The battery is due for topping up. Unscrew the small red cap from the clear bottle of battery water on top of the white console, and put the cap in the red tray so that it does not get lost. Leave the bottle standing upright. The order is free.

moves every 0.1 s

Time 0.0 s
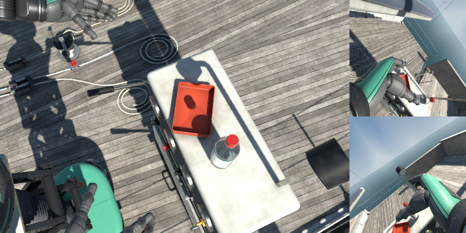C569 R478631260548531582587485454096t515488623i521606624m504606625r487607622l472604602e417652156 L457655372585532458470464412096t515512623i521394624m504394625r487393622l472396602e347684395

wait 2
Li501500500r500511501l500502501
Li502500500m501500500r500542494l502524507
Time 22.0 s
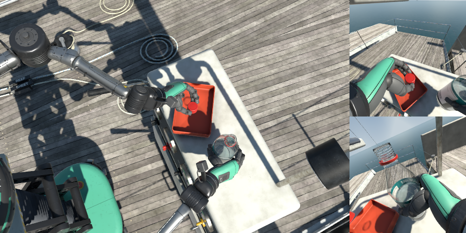C569 R543737312502556583600498498061t515505624i521579625m504582625r488583621l472578610e454713214 L516727343552581474455500411027t515474624i523431625m506433625r490457556l478458551e402678371

R507508497 L517546509500508501500e507521489
R502505498 L518544506500506500500e510521484
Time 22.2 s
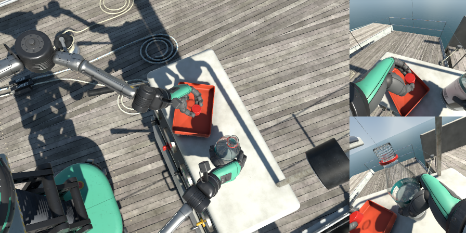C569 R544739312503556583600499498061t515505624i521579625m504582625r488583621l472578610e454712216 L519735345550582471451499413027t515474624i523431625m506433625r490457556l478458551e403683369

R500504498 L514536503501503500500e510518483
R500502499 L509525501e507513486
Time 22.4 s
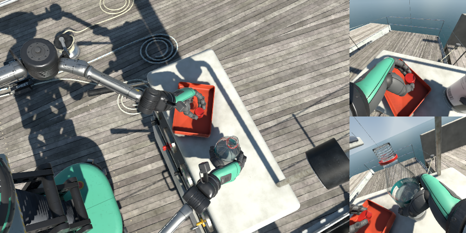C569 R544740311503556583600498498061t515505624i521579625m504582625r488583621l472578610e454713216 L522744346549582470448500415027t515474624i523431625m506433625r490457556l478458551e405687365

L504511500500500499500
R499500499 L501503500
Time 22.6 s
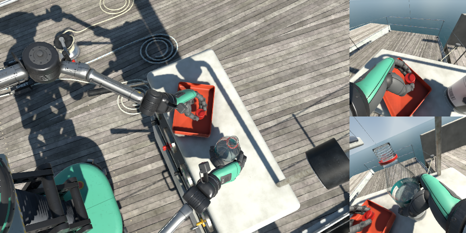C569 R544740312503556583600498498061t515505624i521579625m504582625r488583621l472578610e454713216 L523747346549582470448500415027t515474624i523431625m506433625r490457556l478458551e406688363

hold
hold
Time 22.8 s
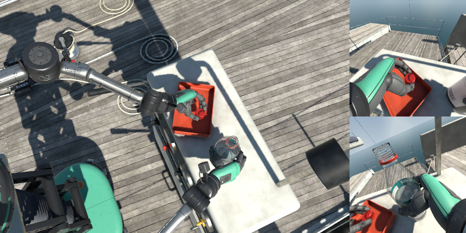C569 R544740312503556583600498498061t516505624i521579625m504582625r488583621l472578610e454713216 L523747346549582470448500415027t515474624i523431625m506433625r490457556l478458551e406688363

hold
hold
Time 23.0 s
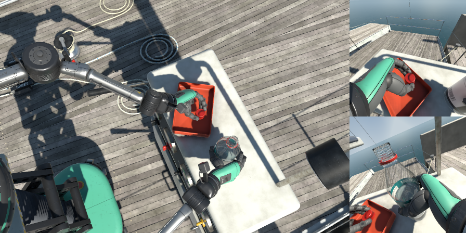C569 R544740311503556583600498498061t516505624i521579625m504582625r488583621l472578610e454713216 L523747346549582470448500415027t515474624i523431625m506433625r490457556l478458551e406688363

hold
hold
